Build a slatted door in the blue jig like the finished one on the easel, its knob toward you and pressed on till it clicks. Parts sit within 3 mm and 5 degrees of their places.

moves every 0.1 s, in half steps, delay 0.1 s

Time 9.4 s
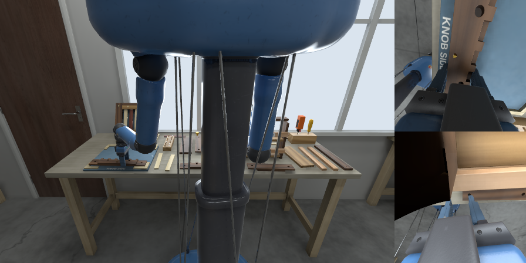C523 R579632496500600500599500513040e570599421 L387659491497600500499500600056e443594432

L499506496499500496500
L499506496
hold
L502500498500500500500
hold
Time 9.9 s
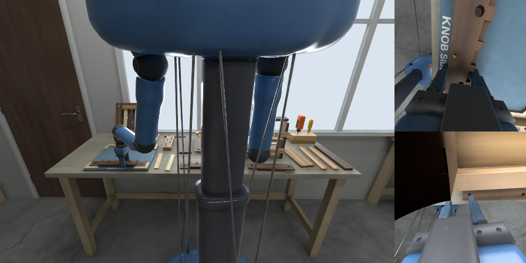C523 R579632496500600500599500513040e570599421 L387660490499600500500500600056e442593432

L500500498
hold
hold
hold
L500500498500500500515
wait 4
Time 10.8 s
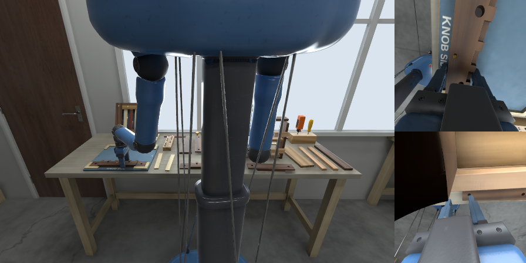C523 R579632496500600500599500513040e570599421 L387661490500600500500500600069e442593432

hold
R491500498502500500500 L500494502
R478502494506500501500 L502484502
R454502487 L506466499500502500500
R428504479 L512444497500508500500
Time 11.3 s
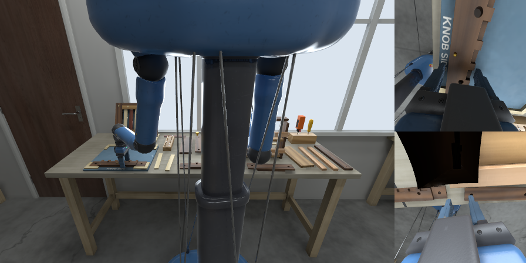C523 R575632495500600503599499513040e570599419 L387658490500600500500500600071e442593432

R408504473498500500500 L532432495500524500500
R400506470 L560436491500546500500
R400506472498500502500 L585446488500564500500
R404506471497500503500 L603454486500576498500
R421504474 L609460485498580498500
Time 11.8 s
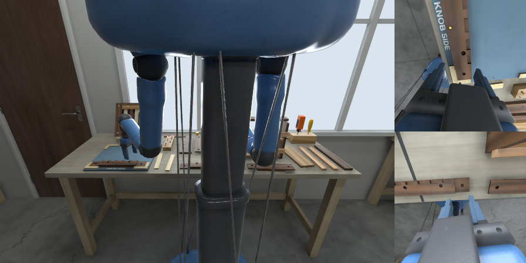C523 R552633489500600502599499513040e573598414 L399643488499600501531500595071e450596427

R443502483 L605464484498580500500
R467502491 L587470488500568500500
R487500497 L560478491502546500500
L534488495502526500500
L514496499
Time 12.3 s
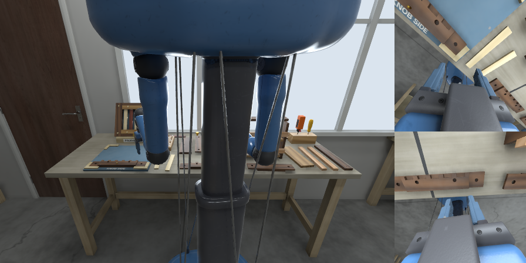C523 R539634484500600501599500513040e575598416 L424634485499600501583500556071e460599417

L504500499500504500500
L500500500
hold
L500500500 B503501496
B510503487
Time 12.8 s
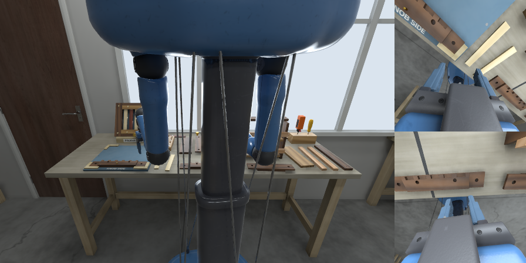C523 R539634484500600501599500513040e575598416 L425634485499600502585500553071e460599416

B518506475
B525508466
B526508464
B522506471
R500500500 B512503483
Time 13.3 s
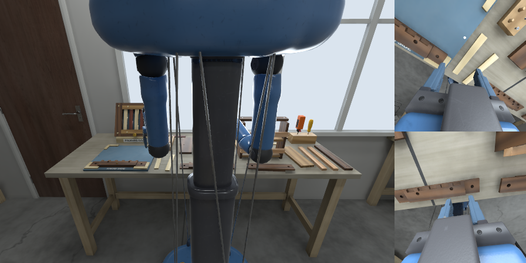C523 R543634491500600501600500504040e572598420 L430634503499600502589500545071e458599431

hold
hold
hold
hold
hold
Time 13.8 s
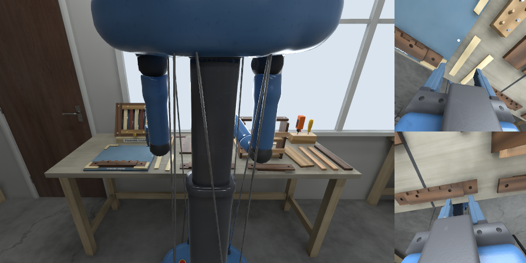C523 R545634492499600501600501501040e572598421 L432633507499600502591500542071e458599436

hold
hold
hold
hold
hold
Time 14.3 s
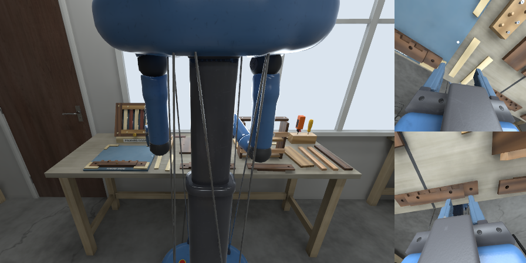C523 R545634494500600501600500501040e571598421 L432634509499600502591500542071e458599436

R500504500 L500504500
R498518502e500518500 L498518502e500518500
R498534502e500536500 L500536502e500536500
R500544500e500544500 L500546500e500544500
R502544500e500542498 L500544500e500542500
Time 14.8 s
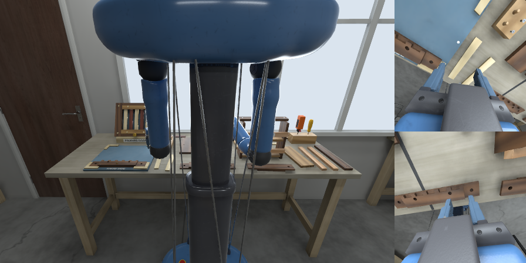C523 R545640494500600501600500501040e572602421 L432639509499600502591500542071e458602436

R502540498e500542500 L500538498e500542500
R500524500e498534502 L500524498e500534502
L500508500
hold
hold
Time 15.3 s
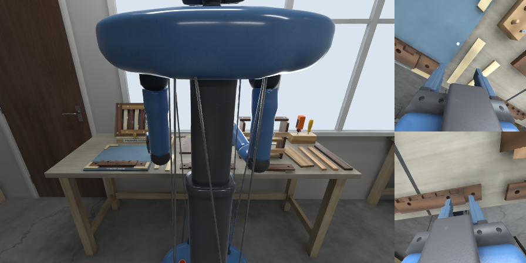C523 R545646494500600501600500501040e571611421 L432646509499600502591500542071e458612436

R500502498
hold
R501500504 L505500497500504500500
R504500520 L519500494500514500500
R509500541 L541500489500532500500
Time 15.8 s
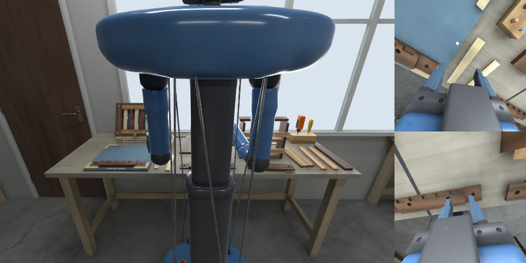C523 R545647494500600501600500501040e571611421 L432646508499600502591500541071e458611436

R516500566 L568500483500554500500
R520500584 L590498479500568502500
R521500590 L601498474500576502500
R519498582 L605498474500580500500
R513498559500500498500 L603498474500580500500
